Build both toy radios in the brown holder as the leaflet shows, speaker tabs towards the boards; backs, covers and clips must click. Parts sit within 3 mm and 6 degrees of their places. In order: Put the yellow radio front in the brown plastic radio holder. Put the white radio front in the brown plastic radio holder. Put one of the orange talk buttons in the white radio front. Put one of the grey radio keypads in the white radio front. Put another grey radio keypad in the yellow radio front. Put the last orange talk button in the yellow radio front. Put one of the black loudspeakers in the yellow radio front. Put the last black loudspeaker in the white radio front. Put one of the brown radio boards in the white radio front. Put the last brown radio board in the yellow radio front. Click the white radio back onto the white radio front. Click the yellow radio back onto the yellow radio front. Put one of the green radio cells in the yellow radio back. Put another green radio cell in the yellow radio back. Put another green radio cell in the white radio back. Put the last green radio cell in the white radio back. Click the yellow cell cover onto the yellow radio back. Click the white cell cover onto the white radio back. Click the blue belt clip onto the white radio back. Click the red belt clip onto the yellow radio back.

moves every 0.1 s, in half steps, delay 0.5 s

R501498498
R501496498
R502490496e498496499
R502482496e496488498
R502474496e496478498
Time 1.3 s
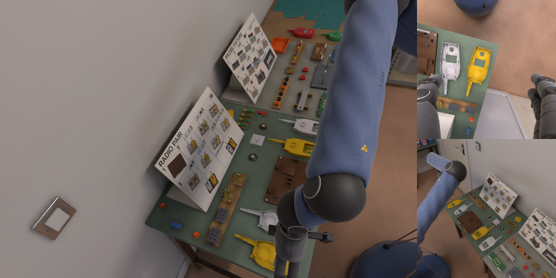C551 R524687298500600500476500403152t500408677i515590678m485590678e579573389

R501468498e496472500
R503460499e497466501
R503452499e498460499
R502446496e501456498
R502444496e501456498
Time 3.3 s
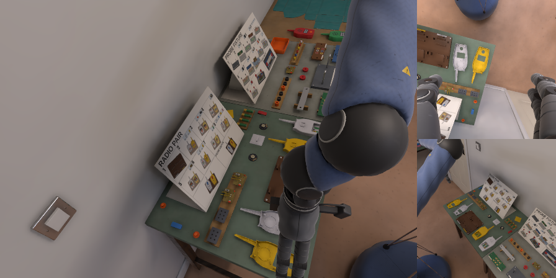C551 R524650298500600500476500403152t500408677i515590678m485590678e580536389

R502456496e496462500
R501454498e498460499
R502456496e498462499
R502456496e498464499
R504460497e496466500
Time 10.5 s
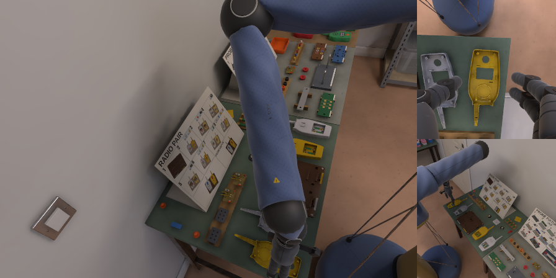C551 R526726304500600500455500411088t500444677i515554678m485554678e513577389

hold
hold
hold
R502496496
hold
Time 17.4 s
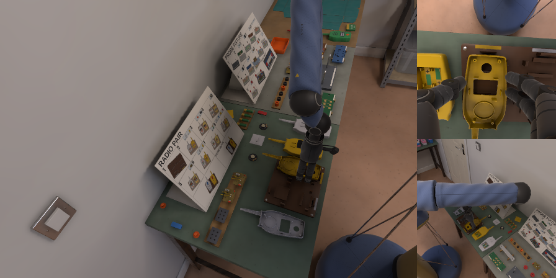C551 R563732386500600500458500409070t500452677i515543678m485546678e567585477

hold
hold
Rt500506499i500495499m500495499
Rt500501500i500499500m500499500
Rt500499500i500502500m500502500
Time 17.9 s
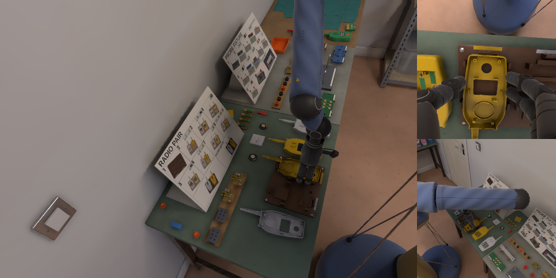C551 R563736386499600500458499409070t500452677i515543678m485546678e570591478

R501498498t500497500i500503500m500503500
Rt500496500i500504500m500504500
Rt500495500i500508500m500505500
Rt500497500m500503500
hold
R500486496e514500512
R498464490e521502515
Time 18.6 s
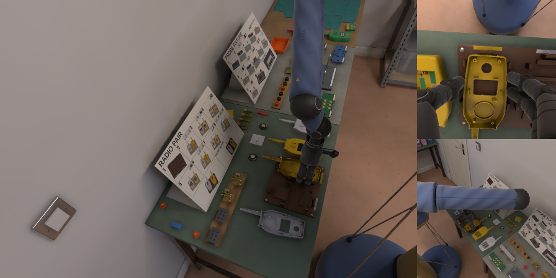C551 R563736386499600500458499409077t500449677i515546678m485550678e570591478

R487454469e496502498
R468458436500498500500
R451470403501494498500
R443484385501492498500e390506403
R440494377501492498500e392512390
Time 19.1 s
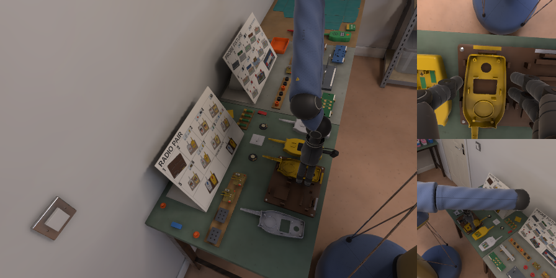C551 R563733385499600500458499409084t500446677i515552678m485552678e572591479

R443498380501492498500e406514390
R447500385500492500500e419514395
R448500392500492500500
R455508409
R465520428499496502500
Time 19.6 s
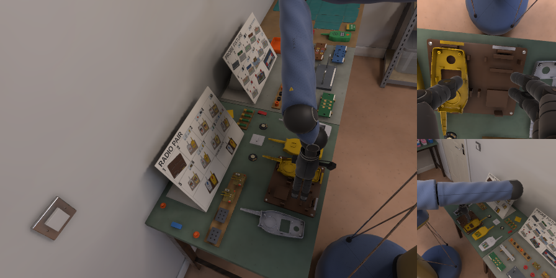C551 R551727362500600500462500407084t500446677i515552678m485552678e549593459

R479528453
R491528478
R498520495
R501508498
hold
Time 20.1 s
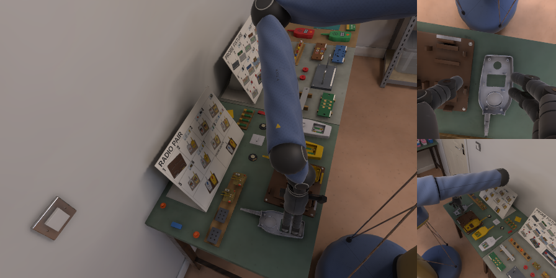C551 R538729336501600500467500405084t500446677i515552678m485552678e533598434

hold
hold
R501512498e502504501
R503524499e504512497
R503526499
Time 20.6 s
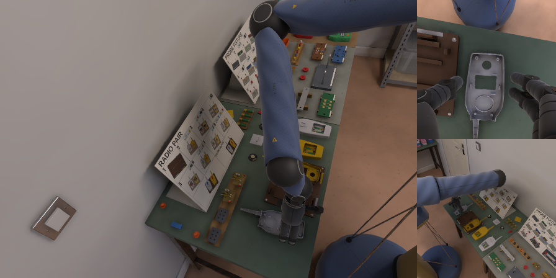C551 R537734334500600500468500405084t500446677i515552678m485552678e532602431

R504520497
R502510496
R501502498
hold
hold
Rt500504500i500496500m500496500
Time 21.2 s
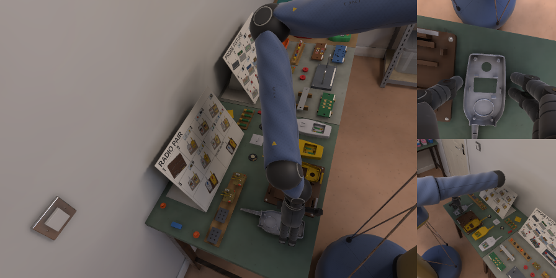C551 R537739334500600500468500405084t500446677i515552678m485552678e533605430

Rt500505500i500495500m500495500
R498498499
Rt500505500i500495500m500495500
Rt500505500i500495500m500495500
Rt500501500i500495500m500499500
Ri500495500
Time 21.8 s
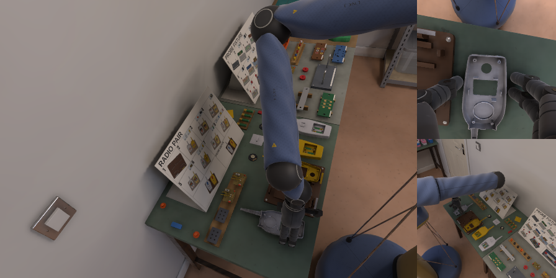C551 R537739334500600500468500405080t500448677i515550678m485550678e533605430

Rt500499500i500495500
Rt500503500i500499500m500498500
Rt500508499i500496499m500494499
Rt500513498i500493499m500491499
Rt500513498i500491499m500491499
R502494496t500514498i500490499m500490499
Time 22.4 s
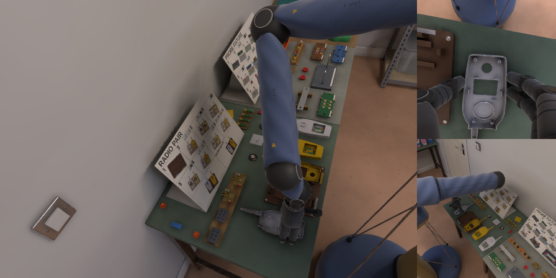C551 R537739334500600500468500405073t500450677i515544678m485547678e533605430

R503476499502502501500
R506454505
R520438531500504500500e510456541
R538440562500508500500e528450573
R550460587500510500500
R555484594501512498500
R549504584501510498500
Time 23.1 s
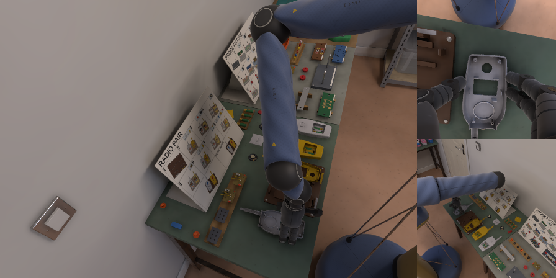C551 R537736334499600500467500406070t500452676i515543678m485547678e532602431

R537516564501506498500
R522524536e533506537
R511524513503502499500e513510514
R504514502
hold
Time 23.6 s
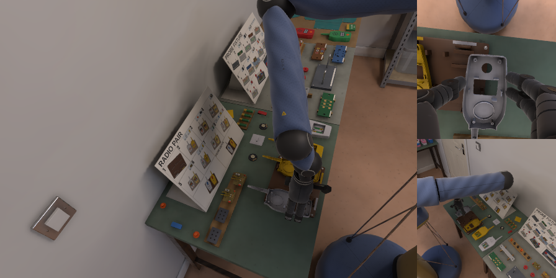C551 R547727353499600500460499408070t500452676i515543678m485547678e544595452

hold
hold
R502506496499498502500
R501516494497498501500
R500518496
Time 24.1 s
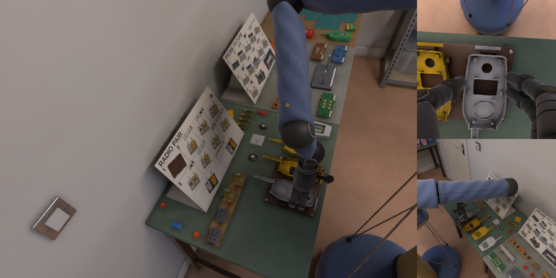C551 R551732360500600500458500409070t500452676i515543678m485547678e548597456

R500514496
R502506496
hold
hold
hold
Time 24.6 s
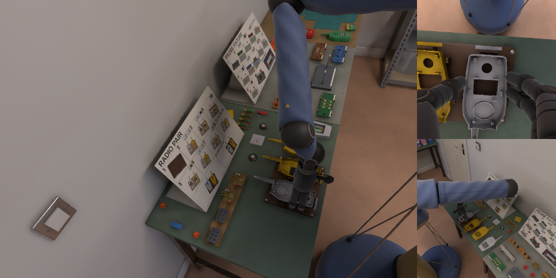C551 R551734360500600499459499409070t500452676i515543678m485547678e550600457

Rt500506500i500495500m500495500
Rt500501500i500499500m500499500
Rt500499500i500501500m500501500
Rt500498500i500503500m500503500
Rt500497500i500504500m500504500
Rt500495500i500508500m500505500
Rt500496500m500503500
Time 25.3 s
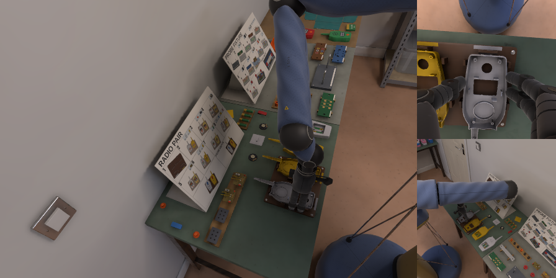C551 R551736360500600499459499409071t500452676i515544678m485547678e550600457

Rt500498500i500504500
hold
hold
R501494498
R501486498
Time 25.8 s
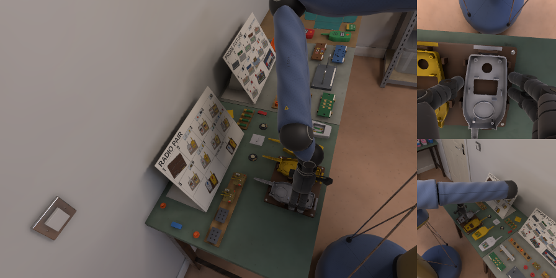C551 R551736360500600499459499409082t500447677i515550678m485552678e550600457

R501476498
R502472496
R502474496
R501480498
R501486498
Re500490504
